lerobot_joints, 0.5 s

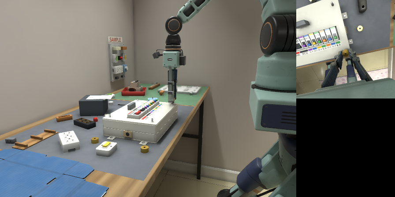R joints 75 39 62 123 -48 48 -164, 393 -163 886, 0 1 -100, 1 -100 -1, 24. Torso joints 339. Base. Camera 157 722 1093, 35 -91 -23, -93 -36 -2
{"j1.pos": 75.1, "j2.pos": 39.1, "j3.pos": 61.8, "j4.pos": 122.5, "j5.pos": -47.6, "j6.pos": 47.6, "j7.pos": -163.6, "grip.pos": 17, "t1.pos": 338.9, "forward.pos": 0.0, "left.pos": 0.0, "turn_left.pos": 0.0}

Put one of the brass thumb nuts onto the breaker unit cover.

{"j1.pos": 74.2, "j2.pos": 39.7, "j3.pos": 60.7, "j4.pos": 122.8, "j5.pos": -48.7, "j6.pos": 46.7, "j7.pos": -162.8, "grip.pos": 9, "t1.pos": 339.0, "forward.pos": 0.0, "left.pos": -0.1, "turn_left.pos": 0.0}
